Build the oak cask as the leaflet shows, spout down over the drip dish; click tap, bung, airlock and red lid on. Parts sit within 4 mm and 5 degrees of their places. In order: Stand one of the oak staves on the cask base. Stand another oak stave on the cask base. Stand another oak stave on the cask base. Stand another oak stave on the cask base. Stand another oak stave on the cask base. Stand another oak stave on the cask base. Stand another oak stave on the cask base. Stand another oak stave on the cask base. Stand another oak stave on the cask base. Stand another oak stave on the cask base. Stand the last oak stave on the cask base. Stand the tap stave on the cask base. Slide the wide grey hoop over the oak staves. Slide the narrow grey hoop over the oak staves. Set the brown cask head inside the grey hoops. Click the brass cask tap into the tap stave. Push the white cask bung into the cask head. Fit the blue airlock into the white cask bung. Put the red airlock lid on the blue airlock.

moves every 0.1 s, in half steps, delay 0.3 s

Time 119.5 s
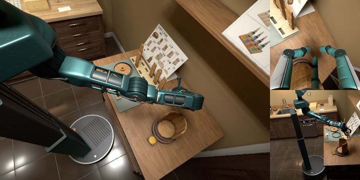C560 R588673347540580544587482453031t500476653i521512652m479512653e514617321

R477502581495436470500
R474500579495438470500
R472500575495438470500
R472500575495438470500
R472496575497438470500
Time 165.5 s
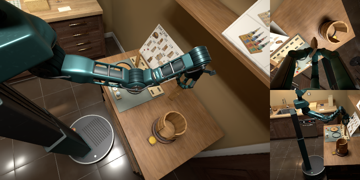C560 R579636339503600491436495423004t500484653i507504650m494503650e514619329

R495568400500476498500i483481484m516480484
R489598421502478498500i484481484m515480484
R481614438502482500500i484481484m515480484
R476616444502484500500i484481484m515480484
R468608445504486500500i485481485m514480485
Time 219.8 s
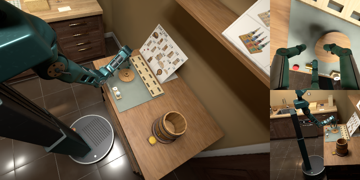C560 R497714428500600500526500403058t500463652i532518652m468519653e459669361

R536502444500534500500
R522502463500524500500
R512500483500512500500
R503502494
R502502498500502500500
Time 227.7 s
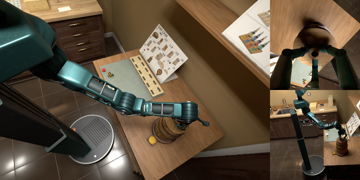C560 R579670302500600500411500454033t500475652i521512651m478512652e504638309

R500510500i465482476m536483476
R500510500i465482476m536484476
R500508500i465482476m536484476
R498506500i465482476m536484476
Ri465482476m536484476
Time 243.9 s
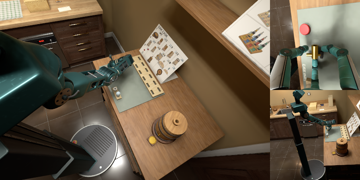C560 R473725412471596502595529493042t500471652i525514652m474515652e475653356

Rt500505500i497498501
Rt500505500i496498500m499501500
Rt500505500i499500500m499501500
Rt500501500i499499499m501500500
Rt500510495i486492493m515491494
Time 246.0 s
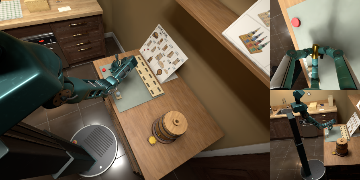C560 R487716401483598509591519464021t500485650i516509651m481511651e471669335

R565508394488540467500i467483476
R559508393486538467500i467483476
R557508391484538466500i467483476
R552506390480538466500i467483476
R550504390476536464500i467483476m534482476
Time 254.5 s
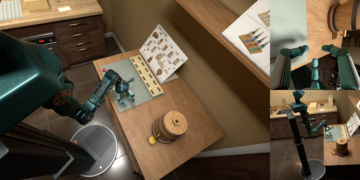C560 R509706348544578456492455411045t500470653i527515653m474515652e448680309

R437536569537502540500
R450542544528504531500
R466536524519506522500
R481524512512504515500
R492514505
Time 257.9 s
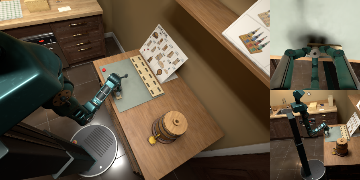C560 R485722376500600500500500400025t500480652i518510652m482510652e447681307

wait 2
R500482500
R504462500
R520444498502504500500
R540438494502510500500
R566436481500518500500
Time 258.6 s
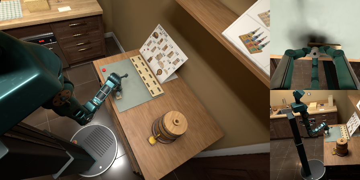C560 R485719376500600500500500400024t500480652i518510652m483510651e447681307

R589438468498526500500
R604444457498530500500t500522488i474484482m524485484
R607450448498532500500t500525486i471482479m527484481
R604454440498532500500t500528484i468480476m530482478
R604454438498532500500t500529483i467480474m532481476
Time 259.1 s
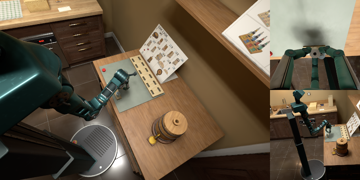C560 R504702370500600501483501402024t500480652i518510652m483510651e458679315

R600454437498530498500i467480474
R599454433498530498500i467479474m531481476
R595452429498530500500i467480474m531481476
R593450428498528500500t500524487i473483481m526484483
R591446426498528498500t500521489i476484484m522486486
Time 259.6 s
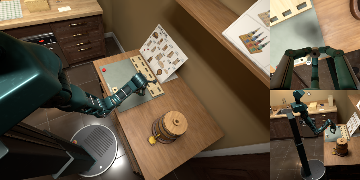C560 R528691355499600500458500409023t500480652i517510652m483510651e472674316

R588446422498528498500i476484484m522486486
R584446420500528498500i476484484m522486486
R579446417500528498500i476484484m522486486
R577446413500526498500i476484484m522486486
R577448411500526500500i476484484m522486486
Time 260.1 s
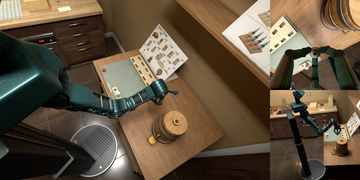C560 R552678336499600500436499423024t500480652i518510652m483510651e491665313

R571458412500526500500t500523488i475483483m524485484
R565468414500526498500i475483483m524485484
R551482430500520498500t500525486i472481479m527483481
R537492448498516498500t500528484i469479476m530481478
R521498470498510498500t500529483i467479475m531481477
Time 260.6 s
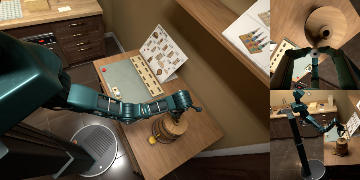C560 R571666313499600501420499441024t500480652i518510652m483510651e507652303

R510500485t500524487i473482481m525484483
R504500496t500521489i477484484m522486486
Ri477483484m522486486
Ri477483484m522485486
R500500500i477483484m522485486
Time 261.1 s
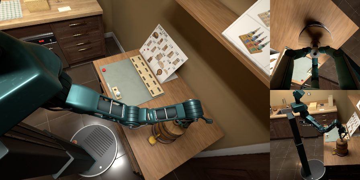C560 R579664303500600500414500449024t500480652i518510652m483510651e511646297

Ri477483484m522485486
Ri477483484m522485486
Ri477483484m522485486
Ri477483484m522485486
Ri477483484m522485486
R500508498500502498500i477483484m522485486
R498516496i477483484m522485486
R498518498500500498500i477483484m522485486
R500512500i477483484m522485486
R500508500i477482485m522485486
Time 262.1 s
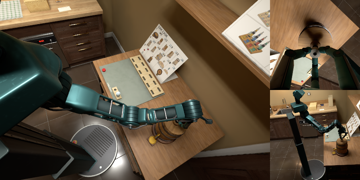C560 R579666302501600500414500450024t500480652i518510652m483510651e510648297

R500508500i477482485m522485486
R500508500i477482484m522485486
R500508500i477482484m521485486
R500508500t500523488i476481483m523484485
Rt500525486i472480480m526482482
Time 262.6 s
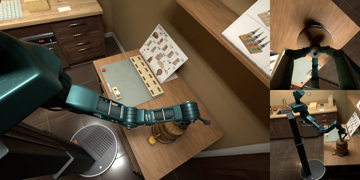C560 R579668302501600500414501449024t500480652i518510652m483510651e509649297

Rt500528484i470478476m529480478
Rt500529482i468477474m531480476
R500508500t500529483i468477475m530480477
R500516500i469477475m530480477
R500524500i469477475m530480477
R500532500i469477475m530480477
R500536500i469477475m530480477
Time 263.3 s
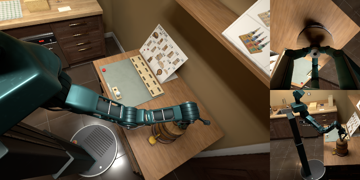C560 R579668302502600500414501449023t500480652i517510652m483510651e509649297

R500534500
hold
R500516500
R500506500
R500500500
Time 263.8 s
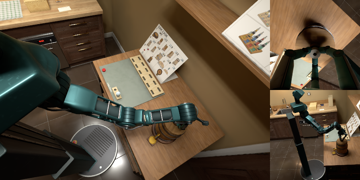C560 R579671302503600500414503449023t500480652i517510651m483510651e508651297

R500494500
R500492500m532482476
hold
R498496500
hold
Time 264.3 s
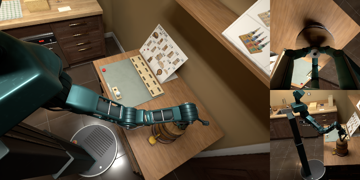C560 R579670302501600500414501449023t500480652i517510651m483510651e509650297

hold
hold
R500502500t500515493i481489490m518490490
R498504500t500501500i499500500m501500500
R498504500t500499500i501500500m499500500
Rt500499500m499500500
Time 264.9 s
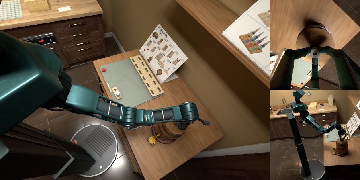C560 R579670302501600500414501449023t500480652i517510651m483510651e509650297

Rt500498499i501500499m499500499
Rt500498499i501501499m499501499
Rt500492500i507504500m493504500
R500500500m493504501
hold
Rt500499500m498501501
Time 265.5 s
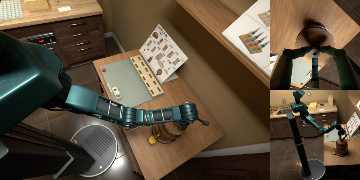C560 R579670302501600500414501449033t500475652i521512652m479512651e508650297

R500486500
R498466500
R483460514500494500500
R461470532498488502500
R439496553496480502500
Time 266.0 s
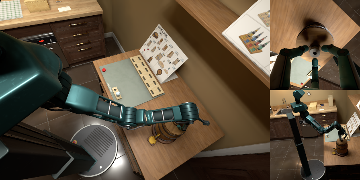C560 R579667302501600500414501449044t500470652i526515652m474515652e510649297

R423522567496476502500
R413542574498472502500
R413550574498472500500
R413556570498472500500
R413556566498472502500
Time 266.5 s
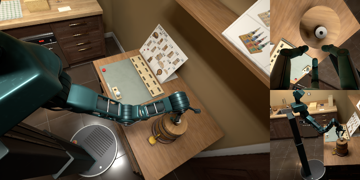C560 R563668316501600498424499435044t500470652i526515652m474515652e502657303

R411554566500470504500
R411554566500468504500
R408552564498468502500
R406552563498468502500
R406550563500468504500
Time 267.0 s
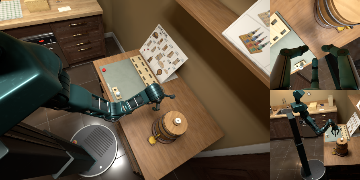C560 R542681331501600497442498419044t500470652i526515652m474515652e487668309

R406550561502466504500
R406548559502466502500
R404546559504466502500
R406544557504466504500
R411540552504468504500
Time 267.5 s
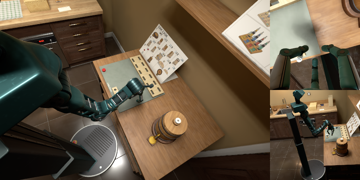C560 R518694348501600496468496405044t500470652i526515652m474515652e467677312

R428534542504474502500
R447524530504480502500
R468516518504488502500
R481508510502492502500
R492504505
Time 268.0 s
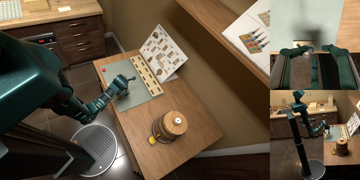C560 R495704361501600499495499400044t500470652i526515652m474515652e451680308

R496502502
hold
hold
hold
R500520498
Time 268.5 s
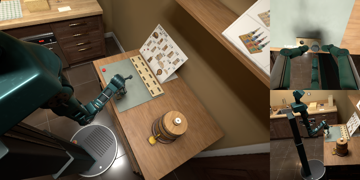C560 R492706363500600500500500400044t500470652i526515652m474515652e449681307

R500538498502500498500
R500544498
R500538498
R500528500500500500500
R500518500
hold
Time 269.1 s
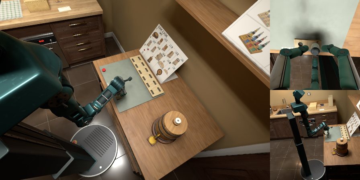C560 R492712363500600500500500400044t500470652i526515652m474515652e446681304

hold
hold
Rt500505500i496498500m504498500
hold
Rt500505500m504498500
Rt500505500i496498500m504498500
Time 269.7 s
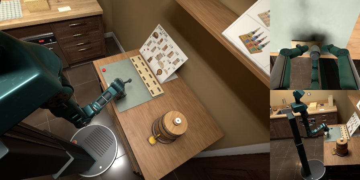C560 R492716362500600500501500400044t500470652i526515652m474515652e445681303

Rt500505500i496498500m504498500
Rt500505500i496498500m504498500
Rt500505500i496498500m504497500
Rt500499500i501500500m504497500
Rt500510495i487492493m513492493
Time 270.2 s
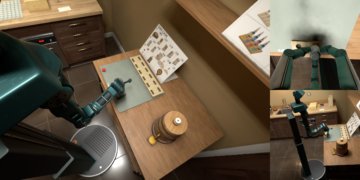C560 R492716362500600500500500400030t500478652i521512652m480512652e445681303

Rt500521488i474485483m525485483
Rt500523487i472484482m527485481
Rt500520490i475485485m524486485
Rm523487485
hold
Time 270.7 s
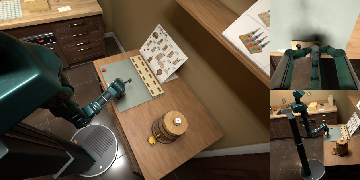C560 R492716362500600500500500400024t500481651i519511651m483510652e445681303

hold
R500482500
R504460500500502500500
R519444492500506500500
R538436484500514500500
R563432469498524502500
R586432458498532502500t500522488i472483482m526485482
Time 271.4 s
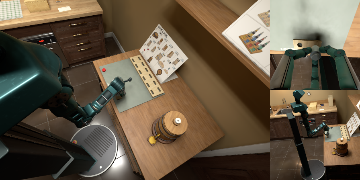C560 R492711362501600501500501400024t500481651i519511651m483510652e446681304

R599438451498536500500t500521489i474484483m525486483
R603442447498538500500t500523487i471482480m528484480
R602446443498538500500t500526485i468481477m531482477
R602446443500538498500t500527484i467480476m532482475
R602446441500536498500t500525486i469481479m530483478
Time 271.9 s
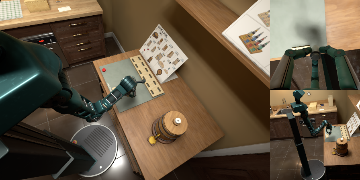C560 R512694353500600500475500403023t500481651i519511651m483510652e460679311

R600444441500536498500t500526485i468481477m531482477
R598444439500536498500t500525486i469481478m530483478
R598442437500534498500t500520490i474484484m525486484
R593440434500532498500i476484485m524487485
R589436432500532498500t500522488i473483482m526485482
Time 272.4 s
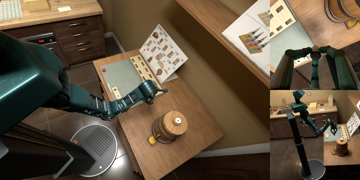C560 R538680337500600501444501417023t500481651i519511651m484509651e482671312

R587434430500530500500t500525487i470481479m529483479
R583436429500528500500t500522488i473483482m526485482
R578442425498528500500t500524487i470481479m529483479
R571454428498526500500t500527484i467479475m532482475
R558468439498522498500i467479475
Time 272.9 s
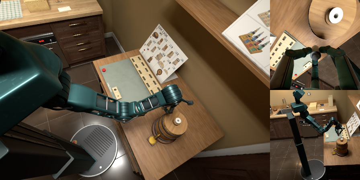C560 R563664320500600501423501436023t500481651i519511651m484510651e502657306

R541484455498516498500i467479475
R525494473498510498500i467479475
R513498487t500522488i473482482m527485482
R504498496500502498500t500519490i476484485m523487485
Ri476484485
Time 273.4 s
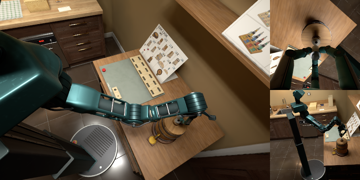C560 R578655304499600500412499453023t500481651i519511651m484509651e515642298

R500500500i476484485
Ri476484485
Ri476484485
Ri476484485
Ri476484485
Ri476484485
Ri476484485
R500508498i476483485
R500516498i476483485
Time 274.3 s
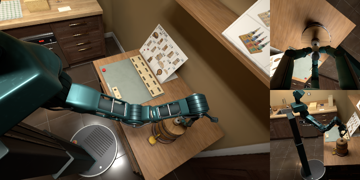C560 R579655303500600500411500454023t500481651i519511651m483510651e515642297

R500516498t501519490i476483485
R500510500t501519490i476483485
R500508500t501519490i476483485
R500510500t501519490i477483485
R500510500t501519490i477483485
R498508500t501519490i477483485m524487485
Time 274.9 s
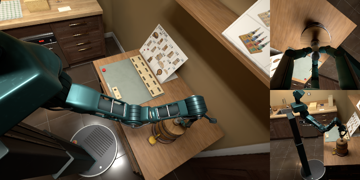C560 R579658303500600500411500454023t500481651i519511651m483510651e514643297

Rt501519490i477483485m524487485
Rt501519490i477483485m524487485
R500500502t501519490i477483485m524487485
Rt501519490i477483485m524487485
Rt501519490i477483485m524487485
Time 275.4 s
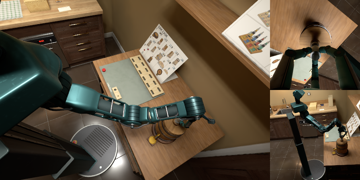C560 R579660303500600500411500454023t500481651i519511651m483510652e513644297

Rt501519490i477483485m524487485
R500504500t501519490i477483485m524487485
R500514500t501519490i477483485m524487485
R500522500t501519490i477482485m524487485
R498524500t501519490i477482485m524487485
R498528500t501522488i474481482m527486482
R500528500t501524487i471479479m530484479
R502520500t500527484i466481476m532481475
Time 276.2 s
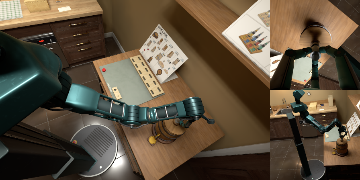C560 R579661303501600500411501454023t500481651i519511651m483510651e512645297

R500512500
R500504500
R500496500
R500494500
R498492500t500525486i469482479m530483478
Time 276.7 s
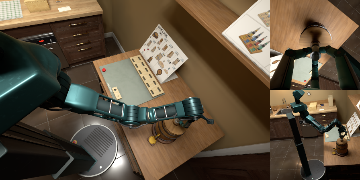C560 R579661303501600500411501454023t500481651i519511651m484509651e512646297

Rt500519490i475486485m523487485
hold
hold
hold
R500502500t500515493i481489489m518489489
